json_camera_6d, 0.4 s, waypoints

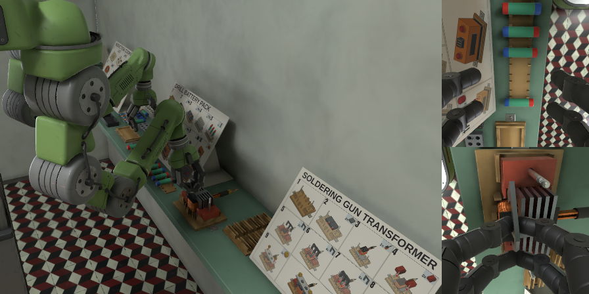R -91 129 1212, 21 89 41, 82 -39 42, 0, tips 19 -6 144, 18 7 144, -18 5 142, -18 -4 142. L -294 -85 1480, -6 88 47, -86 20 -48, 66, tips 18 41 146, 18 -41 146, -18 -41 146, -18 41 147. Base. Camera 787, 6 -88 -47
{"right": {"position": [-0.091, 0.129, 1.212], "rotation": [-0.526, -0.246, 0.814, 0.824, -0.385, 0.416], "gripper": 0.000, "thumb": [0.019, -0.006, 0.144], "index": [0.018, 0.007, 0.144], "middle": [-0.018, 0.005, 0.142], "ring": [-0.018, -0.004, 0.142]}, "left": {"position": [-0.294, -0.085, 1.480], "rotation": [0.513, 0.429, -0.743, -0.856, 0.198, -0.477], "gripper": 0.066, "thumb": [0.018, 0.041, 0.146], "index": [0.018, -0.041, 0.146], "middle": [-0.018, -0.041, 0.146], "ring": [-0.018, 0.041, 0.147]}, "base": [0.000, 0.000, 0.000]}

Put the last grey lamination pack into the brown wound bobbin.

{"right": {"position": [-0.085, 0.136, 1.208], "rotation": [-0.504, -0.469, 0.725, 0.862, -0.329, 0.386], "gripper": 0.000, "thumb": [0.018, 0.020, 0.126], "index": [0.019, -0.032, 0.114], "middle": [-0.018, -0.029, 0.117], "ring": [-0.018, 0.029, 0.117]}, "left": {"position": [-0.293, -0.085, 1.480], "rotation": [0.513, 0.430, -0.743, -0.856, 0.198, -0.477], "gripper": 0.066, "thumb": [0.018, 0.041, 0.146], "index": [0.018, -0.041, 0.146], "middle": [-0.018, -0.041, 0.146], "ring": [-0.018, 0.041, 0.147]}, "base": [0.000, 0.000, 0.000]}
